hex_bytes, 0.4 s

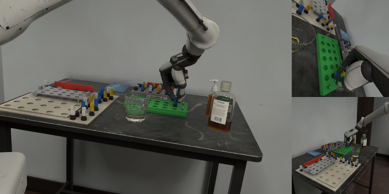R 137 269 979, 23 95 19, -60 -2 80, 0, tips 20 50 176, 23 81 178, 9 62 98, -14 58 88, -30 56 79. Base. Camera 1078, 2 27 96, 100 -9 0

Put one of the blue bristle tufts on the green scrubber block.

7FF80B80F7FC7FB803FFF8047F180B7FB81780D800800800800800800800800800800800800
